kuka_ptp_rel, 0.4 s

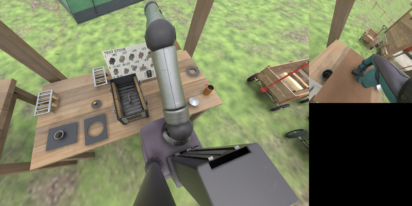R joints -1 47 -17 56 -25 75 89, 661 -182 316, 0 0 -100, -6 -100 0, 7, tips 15 35 124, 23 57 125, 7 57 125, -10 42 56, -22 42 51. Torso joints 597. Base. Camera 0 136 801, 41 -14 -90, -32 -95 0

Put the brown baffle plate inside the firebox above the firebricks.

PTP_REL {A1 0.13, A2 0.18, A3 0.04, A4 -0.23, A5 0.06, A6 0.04, A7 -0.11}
GRIP(0.0)
SET_base({forward -19.8, left 28.0, turn_left 0.06})
